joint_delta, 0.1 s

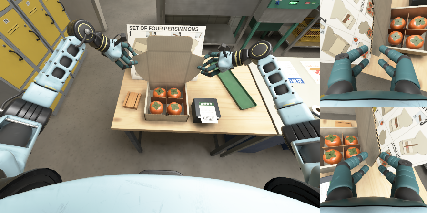R joints 41 38 -28 77 90 -69 19, 610 -185 200, 34 73 -60, 94 -26 21, 22, tips 19 -19 131, 19 19 131, -19 20 131, -19 -20 131. L joints 50 35 -36 84 -105 76 -147, 611 149 228, 33 -56 -76, -94 -18 -27, 22, tips 19 19 131, 19 -19 131, -19 -19 131, -19 19 131. Torso joints 751. Base. Camera 122 2 636, 51 2 -86, 3 -100 0

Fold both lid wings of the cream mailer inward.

R500500500500500500500491t500504500i500496500m500494500r500504500 L500500500500500500500492t500495500i500503500m500505500r500496500 B500500500
